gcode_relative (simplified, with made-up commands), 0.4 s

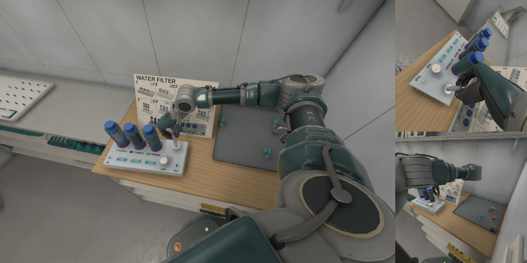R 489 -107 169, -9 -15 -98, 54 83 -18, 10, tips 15 33 124, 24 58 124, 6 60 125, -10 42 56, -22 42 51. Base. Head -27 56. Camera 116 -37 737, 50 -25 -83, -45 -89 0

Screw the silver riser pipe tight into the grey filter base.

G91 G1 X1.1 Y0.4 Z-0.1 A0.3 B-0.3 C-43.0 S0.0
M100 (thumb) 0.3 5.4 -1.9
M100 (index) -1.0 -2.7 -0.3
M100 (middle) 0.1 -1.4 -0.2
M100 (ring) -0.9 1.5 -1.4
